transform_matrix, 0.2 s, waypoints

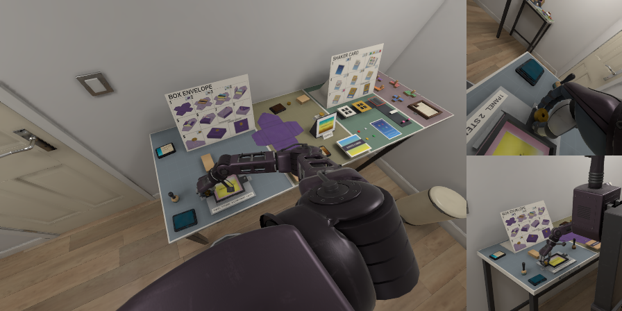R 371 -47 39, 1 -1 -100, 18 98 -1, 22, tips 13 22 104, 20 56 106, 5 57 106, -8 34 55, -18 33 50. Base. Head -29 57. Camera 112 -36 709, 47 -26 -84, -48 -88 0
matrix: -0.984 0.180 0.007 0.371 0.179 0.984 -0.008 -0.047 -0.008 -0.006 -1.000 0.039; gripper: 0.022; thumb: 0.013 0.022 0.104; index: 0.020 0.056 0.106; middle: 0.005 0.057 0.106; ring: -0.008 0.034 0.055; little: -0.018 0.033 0.050
base: 0.000 0.000 0.000
head: -0.497 1.000

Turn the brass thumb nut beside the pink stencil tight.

matrix: -0.972 -0.236 0.000 0.372 -0.236 0.972 -0.001 -0.047 0.000 -0.001 -1.000 0.040; gripper: 0.006; thumb: 0.014 0.031 0.102; index: 0.019 0.050 0.105; middle: 0.005 0.051 0.104
